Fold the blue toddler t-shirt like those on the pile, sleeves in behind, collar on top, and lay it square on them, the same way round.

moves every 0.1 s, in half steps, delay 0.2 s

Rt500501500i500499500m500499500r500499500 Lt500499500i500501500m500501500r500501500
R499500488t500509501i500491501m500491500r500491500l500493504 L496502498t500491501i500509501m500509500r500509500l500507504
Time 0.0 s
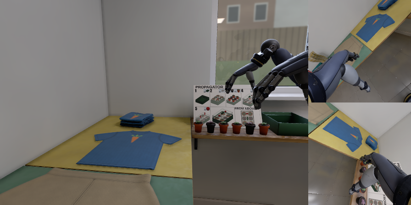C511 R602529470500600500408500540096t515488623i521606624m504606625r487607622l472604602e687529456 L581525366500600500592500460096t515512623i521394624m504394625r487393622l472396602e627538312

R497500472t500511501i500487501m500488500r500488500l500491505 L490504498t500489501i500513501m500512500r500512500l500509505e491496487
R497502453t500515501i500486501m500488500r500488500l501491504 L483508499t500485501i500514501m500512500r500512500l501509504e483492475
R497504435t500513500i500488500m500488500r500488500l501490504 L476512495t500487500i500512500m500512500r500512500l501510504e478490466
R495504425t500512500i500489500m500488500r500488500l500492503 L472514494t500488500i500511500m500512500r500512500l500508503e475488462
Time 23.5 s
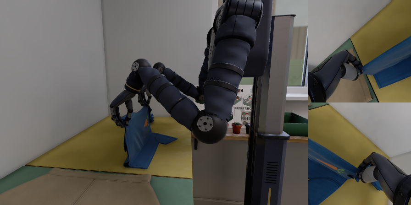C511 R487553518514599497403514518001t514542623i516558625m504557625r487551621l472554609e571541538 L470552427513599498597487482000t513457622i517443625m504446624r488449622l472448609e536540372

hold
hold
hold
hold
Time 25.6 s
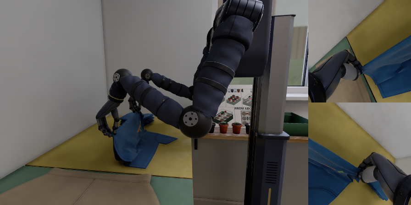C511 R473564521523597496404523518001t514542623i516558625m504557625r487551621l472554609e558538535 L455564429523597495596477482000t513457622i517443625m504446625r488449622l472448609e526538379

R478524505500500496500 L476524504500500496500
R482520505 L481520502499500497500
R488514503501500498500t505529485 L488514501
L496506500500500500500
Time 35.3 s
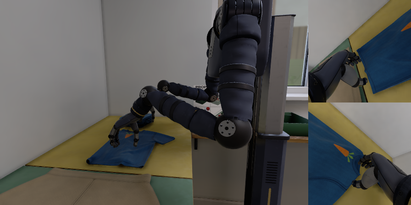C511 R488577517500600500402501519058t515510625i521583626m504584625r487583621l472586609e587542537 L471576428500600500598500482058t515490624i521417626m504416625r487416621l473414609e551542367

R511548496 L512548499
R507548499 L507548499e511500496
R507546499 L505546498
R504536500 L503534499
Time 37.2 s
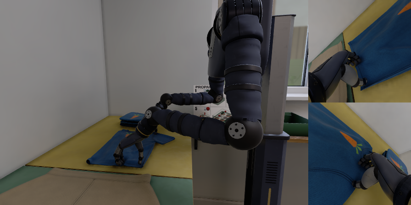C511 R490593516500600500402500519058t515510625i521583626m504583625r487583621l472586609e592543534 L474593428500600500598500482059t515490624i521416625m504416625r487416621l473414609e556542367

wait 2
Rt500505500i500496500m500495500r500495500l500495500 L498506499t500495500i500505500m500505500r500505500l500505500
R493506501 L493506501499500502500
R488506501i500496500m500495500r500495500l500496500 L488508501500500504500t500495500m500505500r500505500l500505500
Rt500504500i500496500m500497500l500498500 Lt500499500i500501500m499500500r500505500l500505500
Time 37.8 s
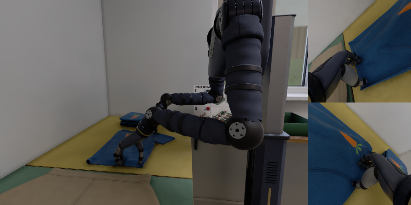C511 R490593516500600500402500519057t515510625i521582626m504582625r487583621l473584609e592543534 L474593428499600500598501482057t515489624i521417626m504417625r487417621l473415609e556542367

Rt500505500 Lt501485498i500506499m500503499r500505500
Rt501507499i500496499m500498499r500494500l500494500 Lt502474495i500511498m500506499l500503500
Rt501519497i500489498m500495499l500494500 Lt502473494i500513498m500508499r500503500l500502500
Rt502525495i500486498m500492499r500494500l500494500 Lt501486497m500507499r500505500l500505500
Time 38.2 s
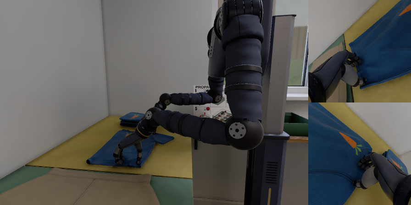C511 R489593516500600500402500519049t515514625i521578626m504578625r487578621l472580609e590543534 L472593428497600501598503482042t515480624i521424625m504422625r487425621l472423609e556543367

Rt501517497i500489499r500495500l500495500 Lt499499501i500505500m500505500r500507500l500507500
Rt500504500i500494500m500495500r500494500l500494500 Lt499507504i500502501r500507500l500507500
R499504502i500496500m500496500r500493500l500493500 L500504500t499508503m500502501r500505500l500506500
R495506502t500496502i500498500m500497501r500494500l500494500 L493504501t499506502r500504500l500504500
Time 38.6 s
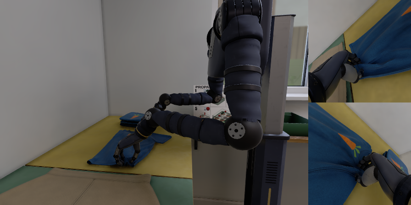C511 R488593516500600500402500519017t516535621i521566624m504570624r487570622l472572609e590543534 L472593428497600501598503482016t516463621i521433624m504431624r487431621l472429609e556543367

R490506502t500496501r500495500l500495500 L490506502m500502500r500504500l500504500
Rt499496501i500500501m500499501r500496500 L493506501t500503501
Rt499496501m500500501l500497500 Lt500502501i500498501m500501501
Lt500502501
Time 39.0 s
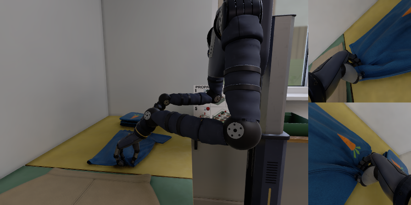C511 R487593516500600499402500519018t516531623i521563624m504565624r487562622l472564609e589543533 L471593428497600501598503482020t515470623i521436624m504433624r487437621l472435609e555543368

R499508502m500500501r500498500 Lr500501500l500501500
Rl500499500 Li500498501m500501500r500502500l500502500
Rm500500501l500499500 Lt500501500
R499508502t500501500i500500501m500499500 L496508500t500498500i500500501m500502500
R492508503t500506499i500498500m500498500 L491508500t500494499i500502500m500503500
R489508504t501511497i500495498m500497499r500499500l500499500 L488506501t501488497i500504499m500504499
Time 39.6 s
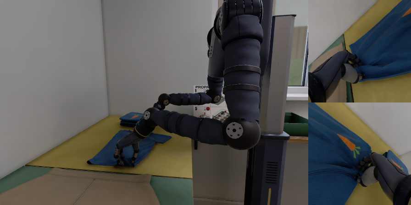C511 R487593516500600499402500519018t515529623i521561625m504563625r487559622l472561609e589543533 L470593429497600501598503482020t515471624i521437625m504435625r487439621l472437609e554543368

Rt501510498i500496499m500497500r500498500l500498500 Li500503499r500502500l500502500
R495506502t500505499i500499500 Lt500495499i500501500
Rt500499501i500501501m500501501l501498500 Lt500501500i500498501
Rt499498501r500498500l501498500 L498504499t499503501r500501500
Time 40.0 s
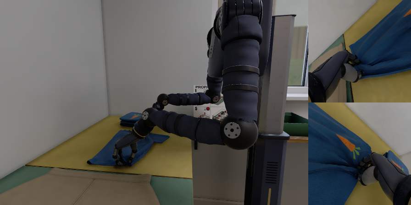C511 R485593517500600499402500519005t516537622i521556623m504558624r487557622l472560609e587543533 L469593429497600501598503482007t516462622i521442623m504439624r487441621l472439609e553543368

Rt499497501i500502501 Lt499503501i500497501m500499501r500501500l500501500
Rt499496501m500501501 Lt499503501
Ri500503501l500499500 Lt500503501
R498506504t500501501i500500501m500500501 Lt500497500i500499501m500501500
R494506504t501510497i500496499m500498500 L493506501t501487496i500505499m500504499
R494506504t502520493i500490497m500495499r500499500l500499500 L491506500t502476490i500511496m500507497r500501500
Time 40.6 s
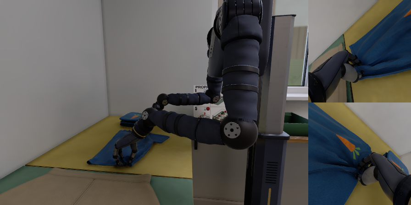C511 R485593517500600499402500519007t516535623i521556624m504558624r487556622l473557609e587543533 L469593429497600501598503482010t516465623i521441624m504438625r487442621l472440609e553543368

Rm500495499r500498500l500498500 L493506501t502477489i500511496m500507497r500502500l500502500
Rt501515494 Lt502481492i499509497m500505498
Rt501513495i499493498r500497500l500498500 Lt502484493i499508498m500504499
Rt500510497i499495499m500498500l500498500 Lt501485494r500501500
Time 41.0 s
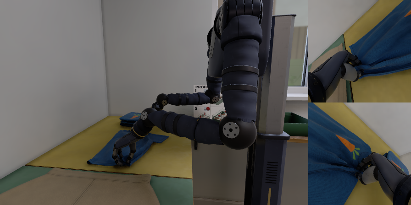C511 R485593517500600499402500519001t516538623i521554624m504555624r487554622l473555609e586543533 L468593429497600501598503482001t516459622i521444623m504442624r487444621l472442609e553543369

Rt500507498i499496499 Lt501487495i500507498r500502500l501502500
Rt500505499i500497499m500499500r500498500 Lt501489496i500506498m500503499
R498506504t501510497i500494498m500497499l500499500 Lt502483493i500509497m500505499
R497506503t502521492i499489496m500495498 L496508500t503474488i499513495m501507498
Rt503529486i499484493m501492496 Lt503473487i499514494m501508497
R497508503l500499500 L496506500r500501500l500501500
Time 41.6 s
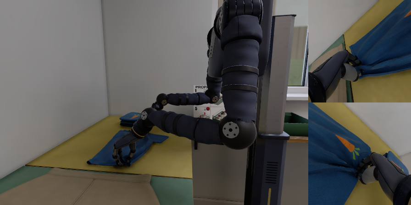C511 R484593517500600499402500519001t516538623i521554624m504554624r487551622l472553609e586543533 L468593429497600501598503482001t516460622i521444624m504443624r488446621l473444609e552543369

Rt503529486i498484493r500499500 Lt503473486i500515494
Rl500499500 L496508498m500508497l500501500
Rt502530485m500492496r500498500l500499500 Lr500501500l500501500
Ri498483493m500492497 Lt503472486
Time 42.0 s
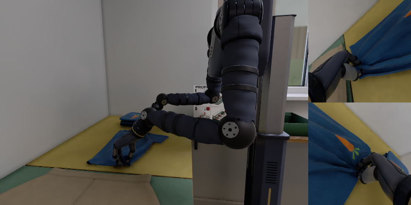C511 R484593517500600499402500519000t516539623i522554625m505554624r487550622l472552609e586543533 L468593429497600501598503482000t516459623i521444624m504444624r488447621l473445609e552543369

Rl500499500 Li498516493r500501500l500501500
Lm501508496r500501500
Rt504531485i499482492m500491496l500499500
R498508504503500499500
Rr500499500
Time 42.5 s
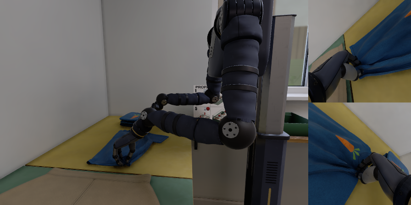C511 R484593517500600499402500519000t515538623i520553625m504553624r487549622l472551609e586543533 L468593429497600501598503482000t515459623i518444624m504444625r488448621l473446609e552543369

Rl500499500
hold
hold
R497502501 L496504498
R495496502 L494498499
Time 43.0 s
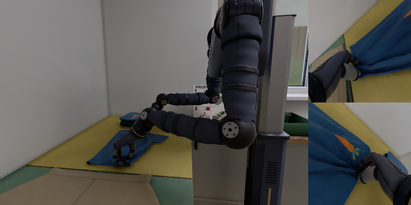C511 R484593517499600500402499519000t516538624i523553625m503553624r487548622l472549610e586544533 L468593429497600501598503482000t515459623i518444624m505444625r488448621l473446609e552543369

R492486503500500500500 L491492500
R489476504m501491496 L488486501
R488468503501500503500r500499500 L488478501
R485464504 L488474503
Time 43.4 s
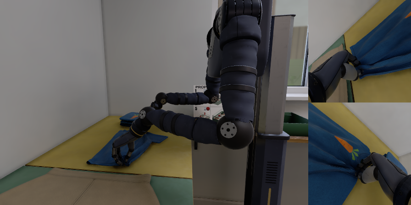C511 R483590517500600500402500519000t516539623i523553625m503552624r487548622l472549610e585543534 L466592429497600501598503482000t515458622i518443624m505445624r488448621l473446609e551543369

R482464505501500503500t503531485i497481492 L485474504501500503500
R476464504500500504500 L483476503501500503500
R474464504500500504500 L480476504500500504500
R474464504500500504500t504531484i500479490m502491496 L479476503500500504500
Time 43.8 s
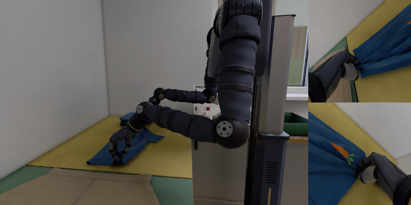C511 R478582518497600501402497519000t515540623i519554626m503551624r487547622l472549610e581543535 L463586430496600501598504482000t515458622i518443624m505445624r488448621l473446609e548543370

R472466505502500505500 L478476505501500503500
R471468506502500505500 L476478504501500503500
R469468506500500504500t503532484i497480491 L476478504500500504500
R467468505500500504500 L476478504500500504500
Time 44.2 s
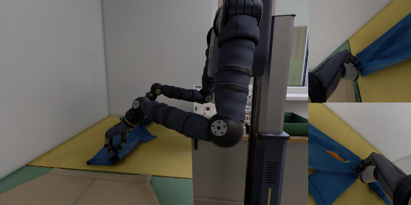C511 R472575519493600501402493519000t517540624i523553626m505551625r487547622l472549610e576542535 L458581431493600501598507482000t515458622i518443624m505445624r488448621l473446609e545542371

R467468505500500504500 L475478506500500504500
R469468506502500505500 L475480506500500504500
R469468506 L478480505500500504500
R469468506500500504500 L478478505503500503500
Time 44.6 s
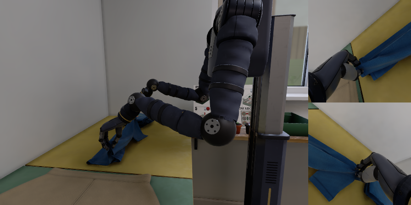C511 R466569520491600502402490519000t517540624i523553626m505552625r487547622l472549610e571542535 L453577432490600501598510482000t515458622i518443624m505445624r488448621l473446609e542542372

R469468506500500504500 L478478505503500503500
R469470506500500504500 L476478504500500504500
R466470507500500504500 L478478505500500504500
R466470507502500505500 L478478505500500504500
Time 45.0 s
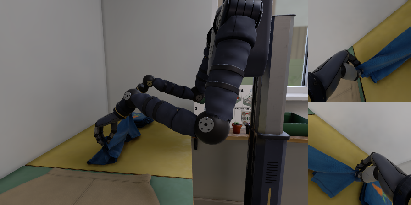C511 R458561522487599502403487518000t517540624i524553626m505552625r487547622l472549610e563540535 L447572433487599502597513482000t515458622i518443624m505445624r488448621l473446609e537541374

R469472506 L480480506500500504500
R472476505501500503500 L480482504
R476478504500500504500 L483484503501500503500
R481484502 L488488503501500503500
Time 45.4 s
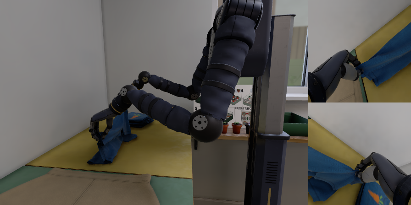C511 R451555523485599503403484518000t517540624i524553626m505552625r487547622l472549610e556537535 L443567434484599503597516482000t515458622i518443624m505445624r488448621l473446609e533540376

R486488502 L490490502501500503500
R490490502 L493492501
R496496500
hold
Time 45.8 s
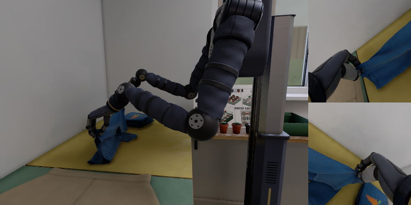C511 R447552523483599503403483518000t517540624i524553626m505552625r487547622l472549610e553536535 L440565435483598503597517482000t515458622i518443624m505444624r488448621l473446609e531540377

hold
hold
hold
hold
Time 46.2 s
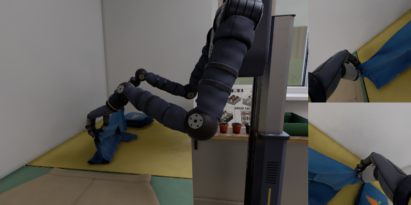C511 R447552523483599503403483518000t517540624i524553626m505552625r487547622l472549610e553536535 L440565435483598503597517482000t515458622i518443624m505444624r488448621l473446609e531540377

hold
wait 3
R504502500501500503500 L503504499499500502500
R510506498 L507508499500500504500
R517512497500500504500 L512512499502500505500
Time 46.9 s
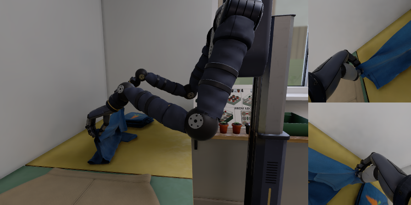C511 R448553523483598503403482518000t517540624i524553626m505552625r487547622l472549610e553536535 L440565435483598503597518482000t515458622i518443624m505444624r488448621l473446609e532540377

R521516497501500507500 L514514498501500507500
R526522496503500508500 L518520495502500510500
R528524495501500507500 L520524496502500510500
R531524494501500507500 L520524496502500510500
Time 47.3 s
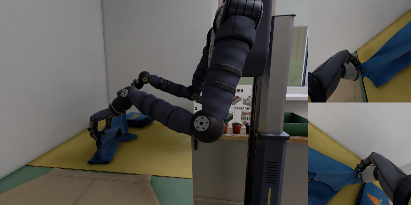C511 R452556523478598504404478518000t517540624i524553626m505552625r487547622l472549610e560539535 L443568434477597504596523482000t515458622i518443625m505445624r488448621l473446609e537541375

R528524495503500508500 L520524496502500510500e532506488
R528526495503500508500 L520524496502500510500
R528528495501500507500 L520524496502500510500
R528528495501500507500 L520524496502500510500
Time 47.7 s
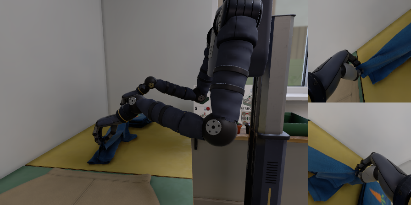C511 R458562522473596506406472518000t517540624i524553626m505552625r487547622l472549610e570542534 L447574433470595505594530482000t515458622i518443625m505444624r488448621l473446609e545543373

R527528495499500506500 L520526496501500507500
R526528496500500504500 L520524496502500505500
R526528496502500505500 L518524495501500507500
R526528496502500505500 L519524493501500507500
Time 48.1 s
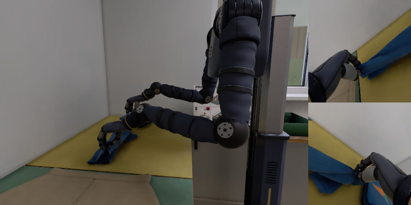C511 R464568521468595506407468518000t517540624i524554626m505552625r487547622l472549610e579544533 L451579433465593507592536482000t515458622i518443625m505444624r488448621l473446609e552544372

R526528496500500504500m500490495e535500496 L520526494501500507500i502518493
R523526497500500504500e532500497 L518522495502498505500
R520524496500500504500 L514518498500498504500
R514518498501500503500 L510514498500500504500r500501500l500501500
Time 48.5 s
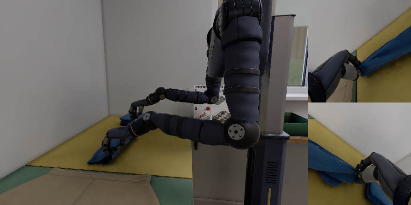C511 R469573520465593506408464517000t516540624i524554626m504551625r487547622l472549610e586544532 L455584431460591508590540483000t517457622i521443625m505445624r488448621l473446609e559545373

R509512500501500503500 L508510497t502473486
R504506500 L503506497
Lm500508496
hold
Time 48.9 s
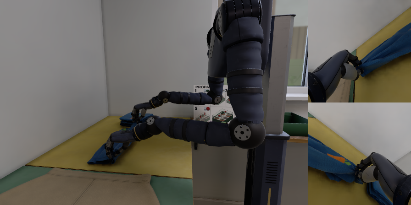C511 R471576520463593507409462517000t516541624i524554626m504551625r487547622l472549610e590544530 L456586431458591508589542483000t517457622i522443625m505445624r488449621l472447609e562545374

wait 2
Li498519492
hold
Lm500508497
hold
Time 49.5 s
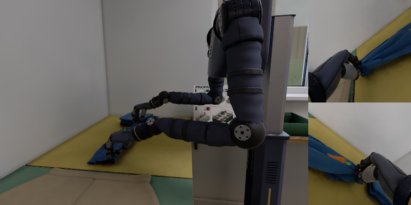C511 R471576520463593507409462517000t516541624i524554626m504551625r487547622l472549610e590544530 L456586431459591508589542483000t516457622i519443625m505445624r488449621l472447609e562545374

hold
Lm500508496
hold
L502500501
R503504499 L503502499
R507508499 L505504498
R512512499501500503500 L508508497
R514516498 L512510497501500503500
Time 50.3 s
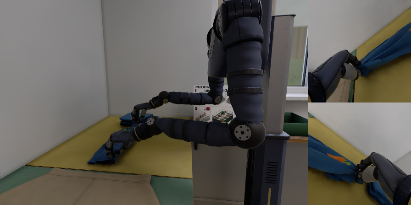C511 R471577520463593507409462517000t516541624i524554626m504551625r487547622l472549610e590544530 L457587431459591508589542483000t516457622i519443625m504445625r488449621l472447609e563545374

R517520497501500503500 L514512498
R517520497 L514510498
R519522498501500503500 L513508495
R519520498500500504500 L515508496499500502500
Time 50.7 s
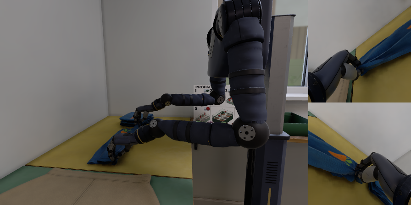C511 R474580519461592507410461517000t516541624i524554626m504551625r487547622l472549610e595545527 L459589431457590508589543483000t516457622i519443625m504445625r488449621l472447609e566545375

R520520496500500504500 L515508496
R519518498 L517506497
R520520496501500503500 L515504496
R517518497 L515506496e514498493
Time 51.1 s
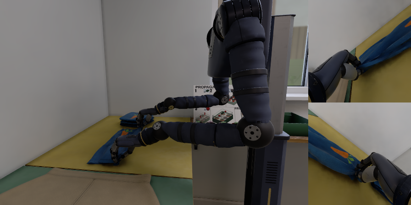C511 R478585519459591508411458517000t516541624i524554626m504551625r487547622l472549610e600545524 L462591430457590508588544483000t516457622i519443625m504445625r488449621l472447609e570545375

R520518496 L518506495e514496493
R520516496 L518504495
R520516496499500502500 L517502497
R516514499 L515504496
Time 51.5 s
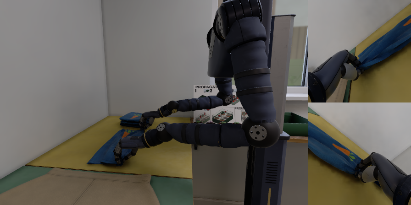C511 R482589518458590508411457516000t516541624i524554626m504551625r487547622l472549610e604544521 L466592429457590508588544483000t516457622i519443625m504445625r488449621l472447609e573544374

R512512499 L511502496
R508508497502500501500 L507500499
hold
hold
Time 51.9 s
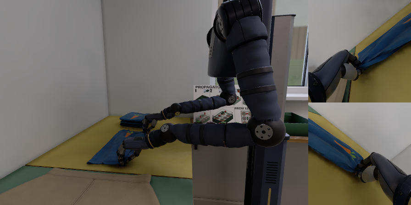C511 R485591517457590508412456516000t516541624i524554626m504551625r487547622l472549610e606544518 L469592428457590508588544483000t516457622i519443625m504445624r488449621l472447609e576544374

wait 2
R504502502 L503500499
R506502501 L505500498
R509500500499500502500 L508500497502500501500
R511500501 L508500497501500503500
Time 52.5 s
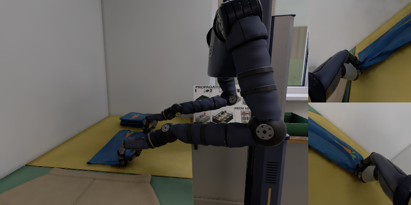C511 R486592517457590508412456516000t516541624i524554626m504551625r487547622l472549610e607544518 L469592428457590508588544483000t516457622i519443625m504445624r488449621l472447609e577544374

R511502501 L510500498
R509502500502500501500 L510500498
R509500500 L508500497
R507500499 L505500498
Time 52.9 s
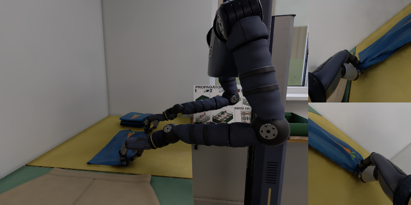C511 R488592517456589508412455516000t516541624i524554626m504551625r487547622l472549610e609543517 L471592428456589508588545483000t516457622i519443625m504445624r488449621l472447609e579543375

hold
R502502501
hold
hold
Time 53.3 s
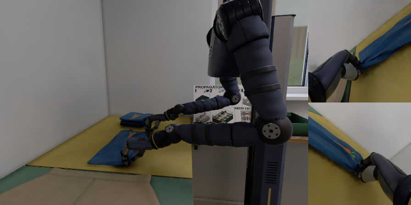C511 R489592517456589508412455516000t516541624i524554626m504551625r487547622l472549610e610543516 L472592427456589508588545483000t516457622i519443625m504445624r488449621l472447609e580543375

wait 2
R500498500 L501498498
R500496500499500502500t501518491i497490495m500499498r500508501l498507501 L503496499t502485493i502510496m501500499r499493501l499494501
R502494501t499494499i498510500m500514500r499519501l498516502 L505496498t500508501i502493500m500487501r500486501l498486502
R506494501t499477501i498520499m500520500r498529500l500528500 L507494499t499525502i501484500m500479501r500475500l499476500
R510494498t499472502i499524500m500524501r500521500 L510494498t498530502i500481500m500482500r501482500l501480499
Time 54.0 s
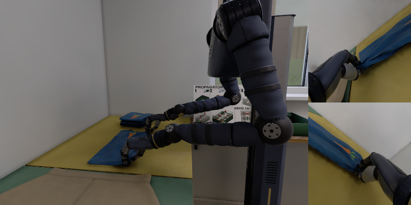C511 R490591517455589508413454516000t516541623i522556626m504555625r487555623l470556611e611543516 L473591427456589508588545483001t516458622i521442625m504441625r487443622l471441610e580543374

R512494497t499479501i499518499m500515500r502509499l502512499 L512494497t499522501i500484500m500487500
R515492496499500497500i499507500m500508500r502506499l502506499 L514494498t500509500i500493500m500495500r500494500l501494499
R514494498500500496500t500493500r501504499 L514494498499500497500t500505500
R510490498500500496500t500496500 L511488501500500496500
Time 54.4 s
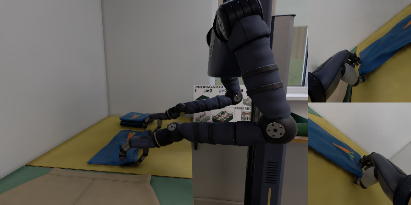C511 R492590517456589508412455516046t515517624i521579625m504578625r488575622l472578610e613542516 L475590427456589508588545483047t515484624i521422625m504422625r488424622l472421609e583542373

R505484498498500495500t500500501 L506484501501500494500t500501500
R503478497497500492500t500502500 L504480502499500493500t500499500
R502472496498500490500e491496538 L502472501498500490500
R499464497500500487500 L501464503497500488500
